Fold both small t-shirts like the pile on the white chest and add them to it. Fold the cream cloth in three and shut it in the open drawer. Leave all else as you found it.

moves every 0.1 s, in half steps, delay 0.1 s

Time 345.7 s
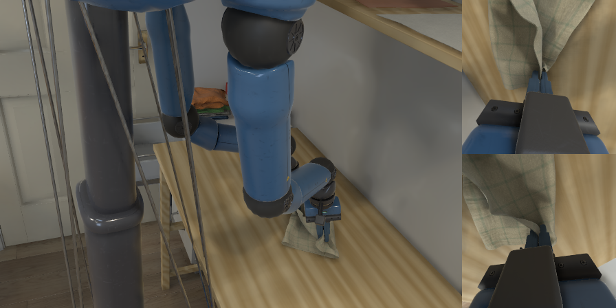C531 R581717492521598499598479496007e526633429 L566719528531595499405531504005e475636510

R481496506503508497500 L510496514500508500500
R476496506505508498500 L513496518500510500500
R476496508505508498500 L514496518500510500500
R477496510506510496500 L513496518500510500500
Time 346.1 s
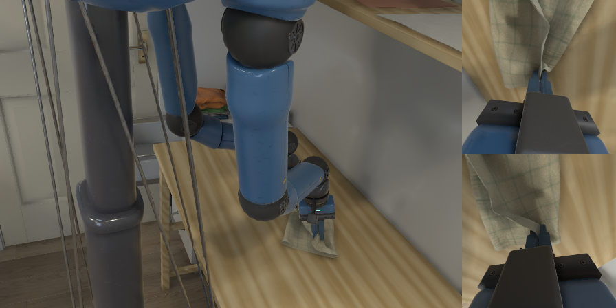C531 R577716493523597501597478490007e523634427 L568718531530595497405531510005e478636511

R477500509504510495500 L513496518500510500500
R478502507503508497500 L511500515500510500500
R477502509503508497500 L512500513500510500500
R477504509502508494500 L510500512500508500500
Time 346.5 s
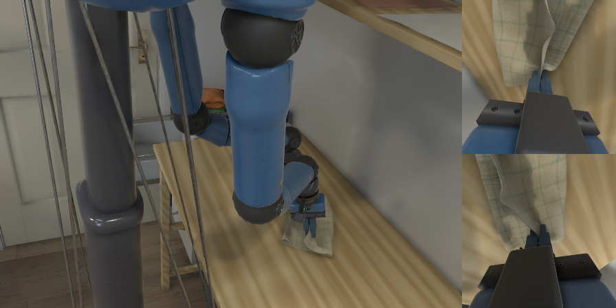C531 R571716495526597503595475482007e521635426 L571718535530595494406531517005e483635513

R477506509500508494500 L511502511500508500490
R477506509500508496500 L513502511500508500500
R477506509501508496500 L510500512500508500500
R480506507501508496500 L510500512501508498500
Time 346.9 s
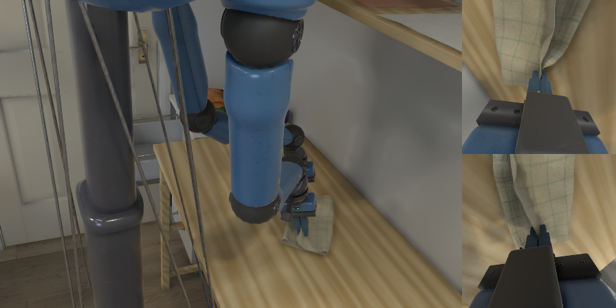C531 R567717497530595501593471476007e519635426 L574718538530595492408531523003e487635515

R485504505501506496500 L507500509500508500500
R490502505 L505500504
hold
hold
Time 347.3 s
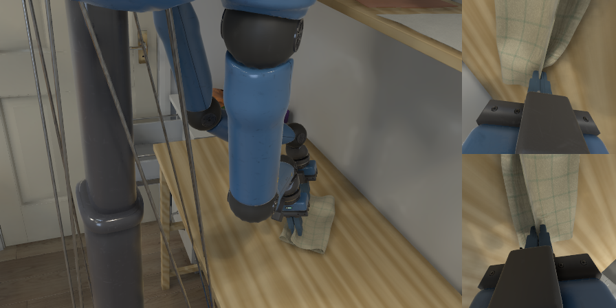C531 R563718498532595501591469472007e518635427 L576719540529595490409531528003e490634517

hold
R498498499500502500511 L499500502501502498515
R498496499499506502500 L499498502502504501500
R500496500500506504523 L500498500502506505527
R501496498502504505500 L502498501502506507500
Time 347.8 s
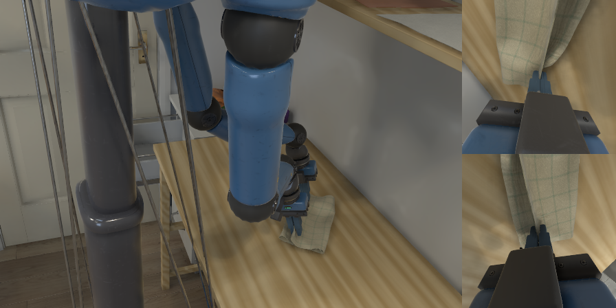C531 R563718498532595500591470470007e519635427 L576718540529595490409530529003e490634517

R500494500503502508517 L500498500502502507533
R497496501505500510500 L496496500505500510500
R492498503504500512500 L493496502506500513500
R489498502504500512500 L490498503504500512500
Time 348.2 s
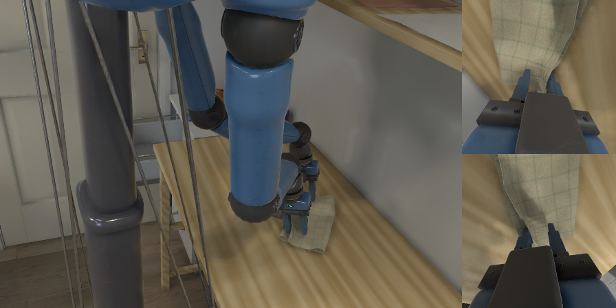C531 R563717498526597502592476468036e519635427 L576718540523597492408524532036e492633517

R490498505503500514500 L488500504504500512500
R485498505502500518500 L485498505506500517500
R480498507502500522503 L481496506507500522500
R478498507504500523500 L478496507507500522503
